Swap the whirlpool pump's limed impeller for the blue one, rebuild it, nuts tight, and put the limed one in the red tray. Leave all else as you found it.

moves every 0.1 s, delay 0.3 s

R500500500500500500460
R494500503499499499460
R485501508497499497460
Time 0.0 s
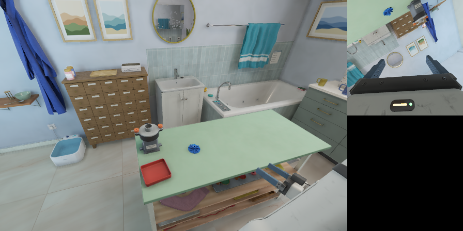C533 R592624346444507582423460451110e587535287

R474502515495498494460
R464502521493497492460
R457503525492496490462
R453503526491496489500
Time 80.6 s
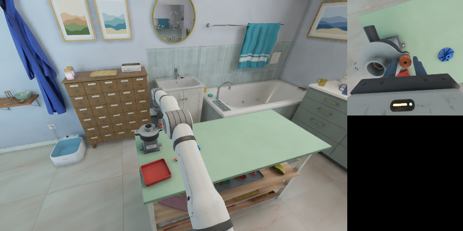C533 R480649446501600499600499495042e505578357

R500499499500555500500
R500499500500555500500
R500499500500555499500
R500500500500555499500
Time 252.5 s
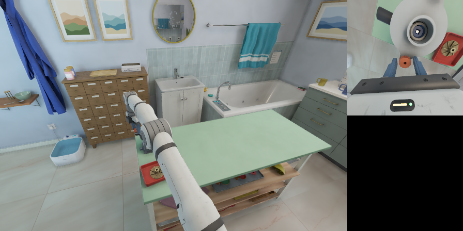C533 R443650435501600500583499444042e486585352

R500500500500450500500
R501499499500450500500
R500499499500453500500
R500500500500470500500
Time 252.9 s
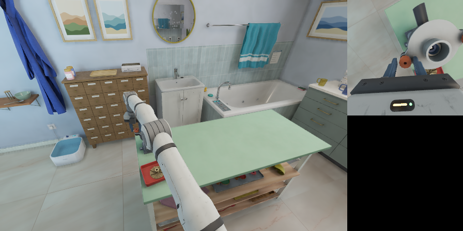C533 R443650435501600499600499507042e486586353

hold
hold
hold
R500499500500500500492
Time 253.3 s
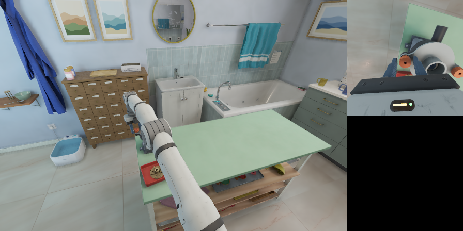C533 R443650435501600500581499558042e486586353

hold
hold
R500500499500500500492
hold
R500500500500500500492
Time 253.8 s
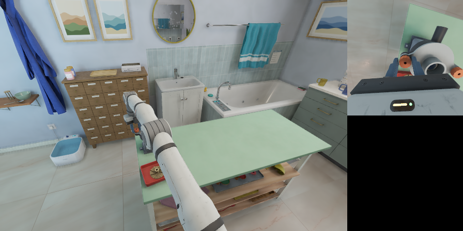C533 R443650435501600500581499558034e486586353

hold
R500500500500500500492
R500500500500511500500
R500500500500530500500
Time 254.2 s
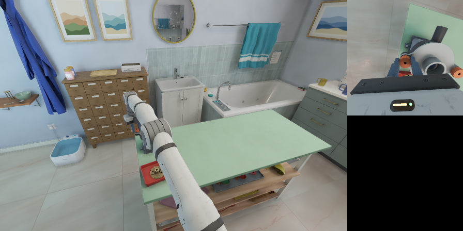C533 R443650435501600500582499558029e485586353

R500500499500545500500
R500500499500551500500
R500500500500552500500
R500500500501551500500
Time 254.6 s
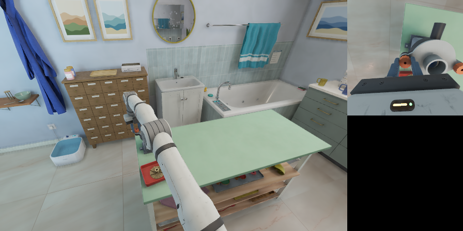C533 R443650435501600499594499535030e486586353

R500500500501552500500
R500500500500552500500
R501500500500550499500
R501500500500551500500
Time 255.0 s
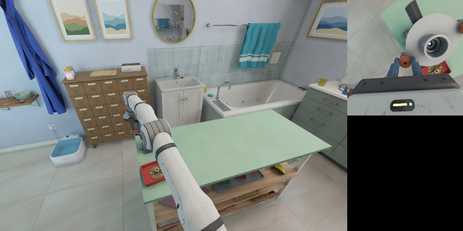C533 R443650435501600500593499464030e486585352

R500500499500541500500
R501500500500521500500
hold
R501499500500505499500
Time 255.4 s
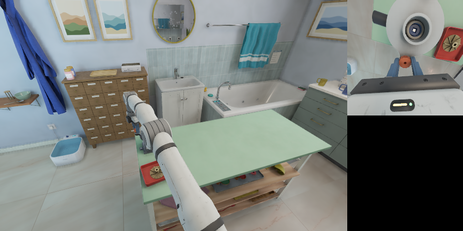C533 R443650435500600500548499412029e486585353

hold
hold
R501499500500518500500
R501499500500530500500
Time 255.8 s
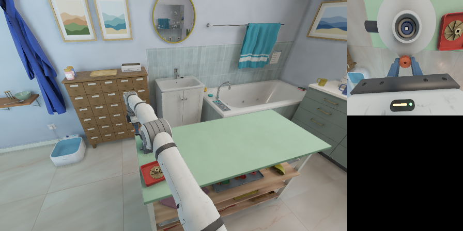C533 R443650435501600500541499409029e486586353

R500500499500523500500
R500500499500511500500
hold
hold
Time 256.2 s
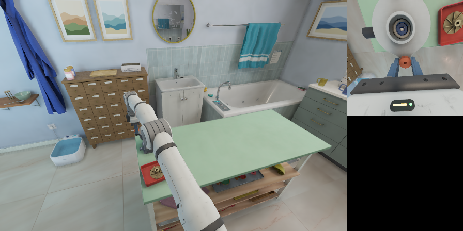C533 R443650435501600500518499402030e486585353

R500500499500502500518
hold
hold
R500499500
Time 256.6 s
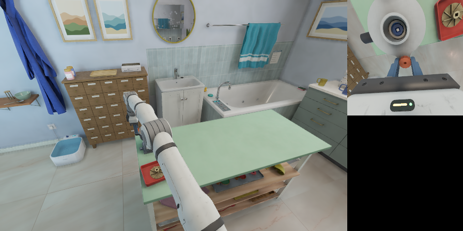C533 R443650435501600500514500401029e486585352

hold
hold
hold
R500490500
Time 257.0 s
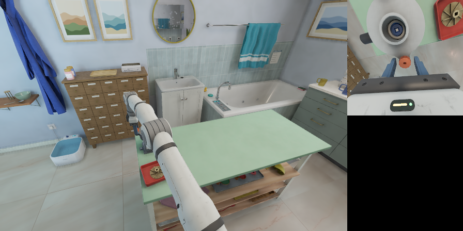C533 R443650435501600500513500401047e486585352

R500480500
R500472498501500500500
R501470497502500501500
R503471494505500503500
R506476489509500505500
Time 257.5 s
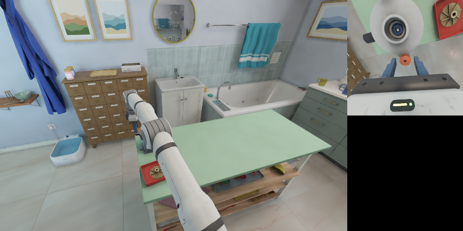C533 R443645435501600500513500401047e486583352

R508477486511500506500
R509477484512500506500
R508480486511500506500
R506485488509500505500
